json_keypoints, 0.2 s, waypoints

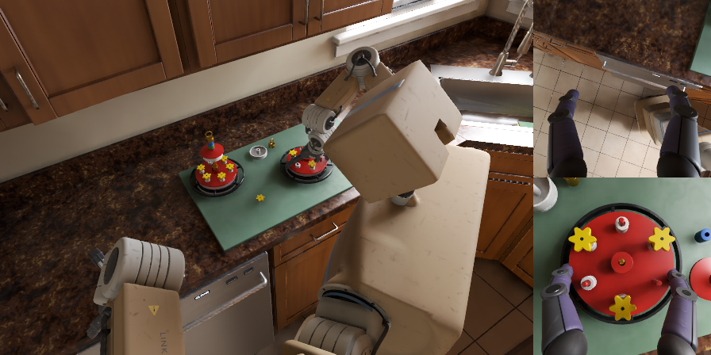R 366 -412 49, 32 -34 -88, -74 -68 -1, 126, tips 0 -78 143, 0 73 146. L 407 350 294, 47 -8 -88, -17 -98 0, 126, tips 0 75 146, 0 -74 147. Base. Camera 4 473 917, 37 -61 -70, -87 -49 -4
{"right": {"points": [327.9, -371.3, 154.7, 420.2, -362.9, 49.1, 312.6, -461.7, 48.3], "thumb": [0.0, -78.1, 143.5], "index": [0.0, 72.7, 146.3]}, "left": {"points": [351.6, 359.6, 400.2, 394.7, 278.0, 294.3, 420.1, 421.8, 294.5], "thumb": [0.0, 74.6, 146.0], "index": [0.0, -74.0, 146.6]}, "base": [0.0, 0.0, 0.000]}

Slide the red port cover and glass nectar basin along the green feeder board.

{"right": {"points": [328.0, -370.9, 154.2, 419.8, -362.1, 48.2, 313.0, -461.8, 48.2], "thumb": [0.0, -81.8, 142.3], "index": [0.0, 75.9, 145.3]}, "left": {"points": [351.5, 358.8, 400.8, 394.3, 276.9, 295.0, 419.4, 420.8, 294.7]}, "base": [0.2, 0.6, 0.000]}
